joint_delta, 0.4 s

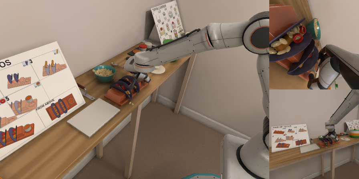R joints 9 27 100 -85 50 40, 661 -277 890, -26 -59 -77, 91 -41 0, 35, tips 22 28 163, 21 107 165, 9 62 105, -15 58 92, -31 56 84. Torso joints 437. Base. Camera 425 604 1491, 23 -76 -60, -93 -35 9

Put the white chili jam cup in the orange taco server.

R500454504536517437507t499494510i500505510m500500500r500499502l501500501
